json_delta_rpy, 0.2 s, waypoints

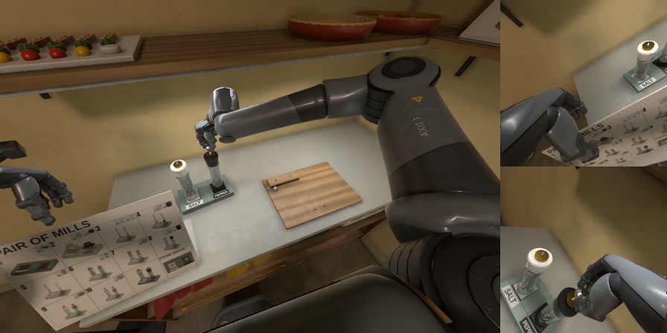R 630 -6 280, 1 1 -100, 87 50 1, 17, tips 17 30 123, 25 64 124, 6 62 124, -14 43 56. L 433 356 337, -34 -9 -94, -90 -26 35, 59, tips 17 -9 124, 27 -85 125, 6 -85 125, -16 -85 121. Base. Head -16 47. Camera 127 -22 683, 66 -19 -73, -28 -96 0

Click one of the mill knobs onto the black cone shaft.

{"right": {"position": {"x": -0.1, "y": 0.7, "z": -1.7}, "grip": 0.03, "thumb": {"thumb_x": 1.2, "thumb_y": 9.9, "thumb_z": -2.6}, "index": {"index_x": 0.0, "index_y": -5.6, "index_z": -1.5}, "middle": {"middle_x": 0.0, "middle_y": -4.8, "middle_z": -1.9}, "ring": {"ring_x": 0.2, "ring_y": -0.3, "ring_z": 0.7}}, "left": {"position": {"x": 0.1, "y": 0.0, "z": -0.1}, "thumb": {"thumb_x": 0.1, "thumb_y": 0.2, "thumb_z": 0.0}, "index": {"index_x": 0.1, "index_y": -0.2, "index_z": 0.0}, "middle": {"middle_x": 0.0, "middle_y": -0.2, "middle_z": 0.0}, "ring": {"ring_x": -0.1, "ring_y": -0.2, "ring_z": 0.0}}, "base": {"forward": 0.1, "left": 0.0, "turn_left": 0.0}}
